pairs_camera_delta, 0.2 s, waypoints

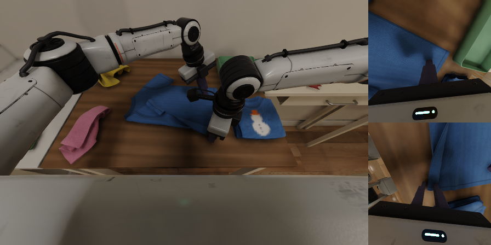R 106 46 452, 2 49 87, 39 -81 44, 27. L 95 -129 555, 34 49 80, 82 -58 1, 0. Base. Head 0 58. Camera 422, 0 -53 -85

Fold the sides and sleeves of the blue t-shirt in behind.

R: position x=+1 y=-1 z=+4 rotation rx=-0.6 ry=-0.5 rz=+0.3 grip=-8 | L: position x=+0 y=+1 z=+2 rotation rx=-0.2 ry=+0.0 rz=+0.0
